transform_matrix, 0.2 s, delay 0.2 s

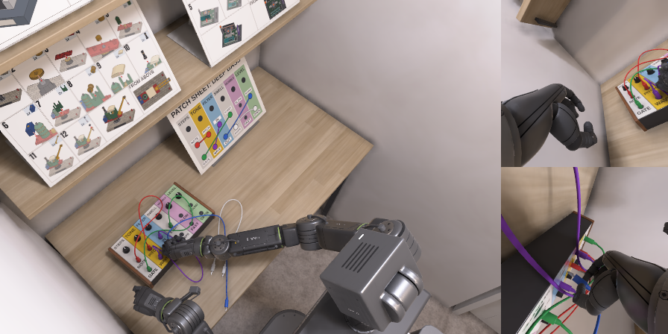R 619 72 896, 95 -5 -32, 6 100 3, 1, tips 17 29 90, 16 47 91, 6 38 53, -9 36 46, -18 35 42. L 496 245 1006, 33 9 -94, -91 -25 -34, 12, tips 14 -22 90, 14 -57 92, 5 -37 62, -8 -34 55, -18 -33 50. Base. Camera 154 285 2187, 30 -41 -86, -75 -66 6
right matrix: -0.320 0.063 0.945 0.619 0.052 0.997 -0.049 0.072 -0.946 0.033 -0.322 0.896; gripper: 0.001; thumb: 0.017 0.029 0.090; index: 0.016 0.047 0.091; middle: 0.006 0.038 0.053; ring: -0.009 0.036 0.046; little: -0.018 0.035 0.042
left matrix: 0.262 -0.907 0.329 0.496 -0.965 -0.247 0.086 0.245 0.003 -0.340 -0.940 1.006; gripper: 0.012; thumb: 0.014 -0.022 0.090; index: 0.014 -0.057 0.092; middle: 0.005 -0.037 0.062; ring: -0.008 -0.034 0.055; little: -0.018 -0.033 0.050
base: 0.000 0.000 0.000

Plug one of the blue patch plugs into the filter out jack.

right matrix: -0.319 0.062 0.946 0.618 0.052 0.998 -0.047 0.071 -0.946 0.034 -0.322 0.899; gripper: 0.000; thumb: 0.017 0.036 0.087; index: 0.018 0.039 0.086; middle: 0.006 0.038 0.052; little: -0.018 0.035 0.043
left matrix: 0.262 -0.907 0.329 0.495 -0.965 -0.247 0.087 0.244 0.003 -0.340 -0.940 1.006; thumb: 0.014 -0.022 0.091
